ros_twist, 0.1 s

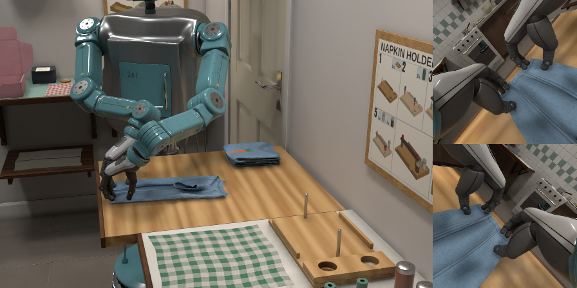R 498 89 19, 11 8 -99, 75 -66 3, 31, tips 15 24 124, 21 70 125, 4 70 125. L 581 136 19, -9 -5 -99, -25 97 -3, 31, tips 15 -23 124, 21 -70 126, 4 -69 125. Base. Camera 1860 886 684, -89 -32 -33, -34 94 -1

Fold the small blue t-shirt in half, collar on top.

right_twist: {linear: {x: 0.005, y: 0.000, z: -0.011}, angular: {x: 0.00, y: 0.00, z: 0.00}}
right_gripper: {position: 0.030}
right_thumb: {thumb_x: 0.000, thumb_y: 0.000, thumb_z: 0.000}
right_index: {index_x: 0.000, index_y: 0.000, index_z: 0.000}
right_middle: {middle_x: 0.000, middle_y: 0.000, middle_z: 0.000}
left_twist: {linear: {x: 0.000, y: 0.000, z: 0.000}, angular: {x: 0.00, y: 0.00, z: 0.00}}
left_gripper: {position: 0.031}
left_thumb: {thumb_x: 0.000, thumb_y: 0.000, thumb_z: 0.000}
left_index: {index_x: 0.000, index_y: 0.000, index_z: 0.000}
left_middle: {middle_x: 0.000, middle_y: 0.000, middle_z: 0.000}
cmd_vel: {linear: {x: 0.000, y: 0.000}, angular: {z: 0.00}}
